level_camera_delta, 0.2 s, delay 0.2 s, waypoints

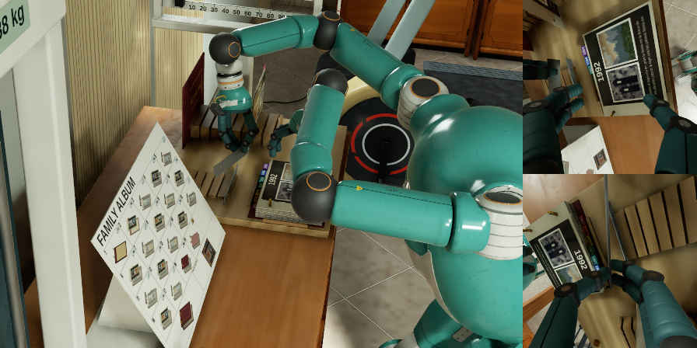R 3 992 1708, 20 96 -19, -86 26 44, 0, tips 0 -7 144, 12 7 146, -12 7 146. L 120 968 1616, -24 93 27, 83 35 -43, 86, tips 0 57 146, 12 -46 147, -12 -46 147. Base. Camera 1104, 3 53 85, 100 -5 0

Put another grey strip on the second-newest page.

R523487488487525482500t500520487i500482491m500483491 L480487492511518518468t500485499i500519500m500519500 B499500500
